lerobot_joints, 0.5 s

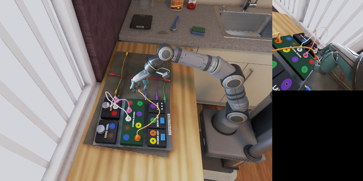R joints 12 22 12 58 20 66 -16, 579 62 1029, -2 26 -97, 96 27 6, 2, tips 15 28 90, 16 47 92, 5 38 53. Torso joints 356. Base. Camera 526 507 1623, 9 -61 -79, -99 -14 -1
{"j1.pos": 11.8, "j2.pos": 21.7, "j3.pos": 12.3, "j4.pos": 57.6, "j5.pos": 20.3, "j6.pos": 66.2, "j7.pos": -15.5, "grip.pos": 2, "thumb_x.pos": 14.8, "thumb_y.pos": 28.1, "thumb_z.pos": 89.6, "index_x.pos": 15.6, "index_y.pos": 46.6, "index_z.pos": 91.8, "middle_x.pos": 5.5, "middle_y.pos": 38.0, "middle_z.pos": 53.0, "t1.pos": 356.2, "forward.pos": 0.0, "left.pos": 0.0, "turn_left.pos": 0.0}

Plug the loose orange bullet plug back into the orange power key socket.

{"j1.pos": 12.3, "j2.pos": 6.8, "j3.pos": 16.4, "j4.pos": 78.8, "j5.pos": 38.8, "j6.pos": 56.7, "j7.pos": -3.3, "grip.pos": 0, "thumb_x.pos": 16.5, "thumb_y.pos": 40.4, "thumb_z.pos": 83.7, "index_x.pos": 18.2, "index_y.pos": 33.8, "index_z.pos": 83.6, "middle_x.pos": 5.5, "middle_y.pos": 38.0, "middle_z.pos": 52.9, "t1.pos": 356.2, "forward.pos": 0.0, "left.pos": 0.0, "turn_left.pos": 0.0}
